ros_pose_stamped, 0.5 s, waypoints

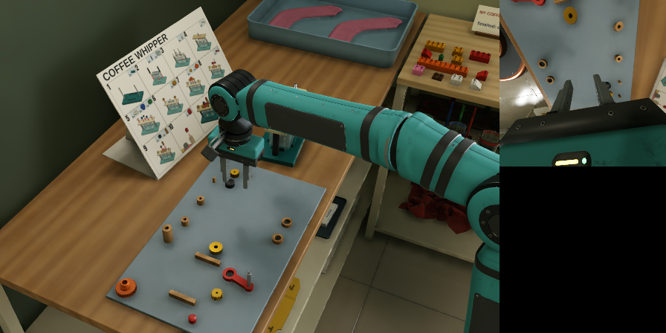R 572 -375 132, 0 0 -100, 95 -32 0, 39. Camera 458 527 980, 7 -74 -67, -100 -10 1
pose: {position: {x: 0.5724, y: -0.3751, z: 0.1315}, orientation: {x: 0.811, y: 0.585, z: -0.002, w: 0.000}}
gripper: {position: 0.0392}

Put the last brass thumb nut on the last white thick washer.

pose: {position: {x: 0.6034, y: -0.2810, z: 0.0989}, orientation: {x: 0.670, y: 0.742, z: -0.002, w: 0.000}}
